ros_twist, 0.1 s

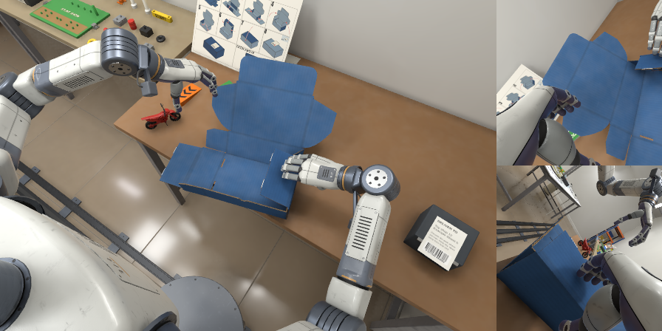R 544 -139 877, 20 46 -86, -37 85 37, 70, tips 15 4 124, 21 89 125, 4 89 125, -12 90 122, -28 92 108. L 531 178 1027, 7 -4 -100, -87 48 -8, 87, tips 15 5 124, 21 -98 125, 4 -97 126, -12 -98 122, -27 -97 106. Base. Camera 177 -250 1588, 40 31 -86, 55 -83 -5

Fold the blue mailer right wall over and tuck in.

right_twist: {linear: {x: 0.000, y: 0.000, z: 0.000}, angular: {x: 0.00, y: 0.00, z: 0.00}}
right_gripper: {position: 0.070}
right_thumb: {thumb_x: 0.000, thumb_y: 0.000, thumb_z: 0.000}
right_index: {index_x: 0.000, index_y: 0.000, index_z: 0.000}
right_middle: {middle_x: 0.000, middle_y: 0.000, middle_z: 0.000}
right_ring: {ring_x: 0.000, ring_y: 0.000, ring_z: 0.000}
right_little: {little_x: 0.000, little_y: 0.000, little_z: 0.000}
left_twist: {linear: {x: 0.217, y: 0.076, z: -0.005}, angular: {x: 0.00, y: 0.00, z: 0.00}}
left_gripper: {position: 0.087}
left_thumb: {thumb_x: 0.000, thumb_y: 0.000, thumb_z: 0.000}
left_index: {index_x: 0.000, index_y: 0.000, index_z: 0.000}
left_middle: {middle_x: 0.000, middle_y: 0.000, middle_z: 0.000}
left_ring: {ring_x: 0.000, ring_y: 0.000, ring_z: 0.000}
left_little: {little_x: 0.000, little_y: 0.000, little_z: 0.000}
cmd_vel: {linear: {x: 0.000, y: 0.000}, angular: {z: 0.00}}
